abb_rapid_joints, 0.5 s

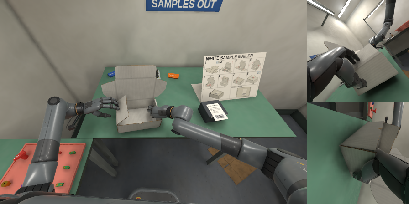R joints 30 40 -64 100 32 -18 -49, 574 19 37, 76 16 -63, -21 98 0, 10, tips 19 37 123, 25 62 123, 6 64 122, -14 66 121. L joints 3 26 16 93 106 -86 -78, 501 254 109, 23 -69 -69, -21 66 -72, 67, tips 17 -5 124, 27 -88 125, 6 -88 124, -16 -89 121. Torso joints 678. Base. Head 3 50. Camera 125 20 650, 64 2 -76, 5 -100 1
T_ROB_R: MoveAbsJ [30.2,40.2,-63.9,99.7,32.3,-18.4,-48.6], vmax, fine, tool0;
T_ROB_R: g_MoveTo 9.5;
T_ROB_R: Set_thumb [18.9,37.0,122.8];
T_ROB_R: Set_index [24.9,62.3,123.0];
T_ROB_R: Set_middle [5.6,63.7,122.4];
T_ROB_R: Set_ring [-14.3,66.4,120.5];
T_ROB_L: MoveAbsJ [2.8,25.7,15.6,93.0,106.1,-86.0,-77.9], vmax, fine, tool0;
T_ROB_L: g_MoveTo 67.0;
T_ROB_L: Set_thumb [16.9,-4.6,123.7];
T_ROB_L: Set_index [27.3,-88.0,124.7];
T_ROB_L: Set_middle [5.6,-88.3,124.2];
T_ROB_L: Set_ring [-16.4,-89.2,121.5];
Set_torso [678.5];
Set_base [0.0,0.0,0.0];
Set_head [2.9,49.9];

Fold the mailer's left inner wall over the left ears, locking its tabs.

T_ROB_R: MoveAbsJ [29.0,39.4,-63.7,98.1,30.8,-16.5,-49.7], vmax, fine, tool0;
T_ROB_R: g_MoveTo 0.0;
T_ROB_R: Set_thumb [20.1,40.6,121.7];
T_ROB_R: Set_index [25.0,58.6,122.1];
T_ROB_R: Set_middle [5.6,63.6,122.4];
T_ROB_R: Set_ring [-14.3,65.7,120.5];
T_ROB_L: MoveAbsJ [7.5,28.8,3.6,96.3,90.7,-81.9,-73.3], vmax, fine, tool0;
T_ROB_L: g_MoveTo 68.0;
T_ROB_L: Set_thumb [16.8,-4.6,123.7];
T_ROB_L: Set_index [27.1,-88.6,124.7];
T_ROB_L: Set_middle [5.6,-88.9,124.4];
T_ROB_L: Set_ring [-16.1,-89.4,121.5];
